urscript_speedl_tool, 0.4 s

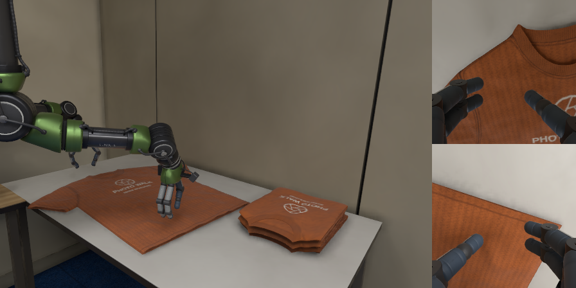R -118 416 865, -1 100 -2, -33 -2 -95, 50, tips 0 -34 146, 12 33 147, -12 33 147. L -552 417 1279, -2 100 -1, 88 2 48, 50, tips 0 34 146, 12 -33 147, -12 -33 147. Base. Camera 510, 1 24 97, 100 -4 0

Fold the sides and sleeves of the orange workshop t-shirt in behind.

speedl(in_tool([-0.002, 0.012, 0.016, 0.02, -0.01, 0.63]), a=5) # right
rq_move(153) # right
set_thumb([0.000, 0.000, 0.000]) # right
set_index([0.000, 0.000, 0.000]) # right
set_middle([0.000, 0.000, 0.000]) # right
speedl(in_tool([0.001, -0.034, 0.017, -0.03, 0.01, -0.51]), a=5) # left
rq_move(153) # left
set_thumb([0.000, 0.000, 0.000]) # left
set_index([0.000, 0.000, 0.000]) # left
set_middle([0.000, 0.000, 0.000]) # left
set_base([0.000, 0.000, 0.000])
